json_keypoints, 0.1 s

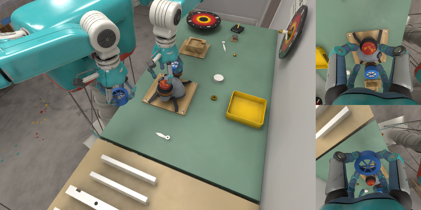R 392 -156 1088, -1 0 -100, -50 87 1, 50, tips 0 -32 122, 30 0 122, 0 32 122, -34 0 122. L 428 33 1060, 0 0 -100, -57 -82 0, 64, tips 0 39 123, 39 0 123, 0 -39 123, -39 0 123. Base. Camera 743 -371 1528, -41 47 -78, 77 64 -3
{"right": {"points": [392.7, -156.5, 1207.9, 409.3, -186.3, 1087.6, 374.1, -125.5, 1088.2], "thumb": [0.0, -31.7, 121.9], "index": [29.6, 0.0, 122.0], "middle": [0.0, 32.0, 122.4], "ring": [-34.3, 0.0, 122.3]}, "left": {"points": [427.6, 33.2, 1180.2, 403.8, -1.2, 1060.1, 452.0, 67.9, 1060.3], "thumb": [0.0, 38.8, 122.9], "index": [38.8, 0.0, 123.3], "middle": [0.0, -38.9, 123.3], "ring": [-38.9, 0.0, 123.3]}, "base": [0.0, 0.0, 0.000]}

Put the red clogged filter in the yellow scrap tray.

{"right": {"points": [392.8, -156.2, 1207.7, 405.6, -180.0, 1087.5, 377.8, -131.9, 1087.9], "thumb": [0.0, 5.4, 99.8], "index": [-18.4, 2.0, 83.0], "middle": [0.0, -18.8, 81.7], "ring": [15.7, 2.0, 84.3]}, "left": {"points": [427.4, 33.1, 1170.8, 403.5, -1.8, 1050.8, 451.7, 67.4, 1050.7], "thumb": [0.0, 38.4, 123.6], "index": [39.2, 0.0, 123.4], "middle": [0.0, -39.2, 123.4], "ring": [-39.2, 0.0, 123.3]}}
